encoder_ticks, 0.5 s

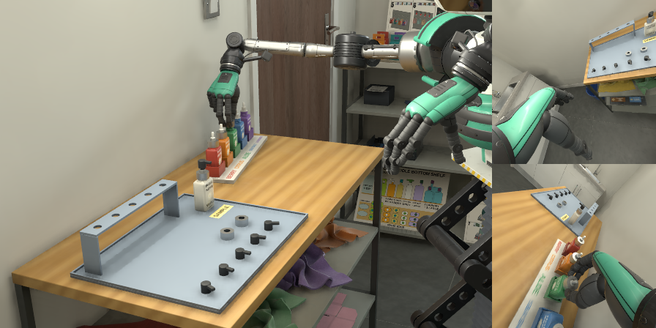R joints 83 57 -61 42 108 -86 -77, 572 -481 114, -1 -1 -100, 51 86 -1, 22, tips 15 27 124, 24 64 125, 6 65 125, -10 42 56, -22 42 51. L joints 1 70 47 133 80 -101 28, 370 364 274, 0 0 -100, -100 0 0, 96, tips 15 12 123, 21 -106 124, 4 -106 125, -13 -107 122, -28 -104 102. Torso joints 230. Base. Camera 797 1288 636, -14 -93 -34, -99 16 -3
2990,2696,1357,2528,3275,1068,1177,22,15,27,124,24,64,125,6,65,125,-10,42,56,-22,42,51,2063,2840,2584,3563,2961,899,2362,96,15,12,123,21,-106,124,4,-106,125,-13,-107,122,-28,-104,102,230,0,0,2048

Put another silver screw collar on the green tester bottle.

2907,2911,1308,2946,3088,1413,1903,8,17,41,120,23,59,124,6,59,123,-10,43,56,-21,41,51,2062,2839,2582,3563,2960,901,2361,96,15,12,123,21,-106,124,4,-106,125,-13,-107,122,-28,-104,102,230,0,0,2048
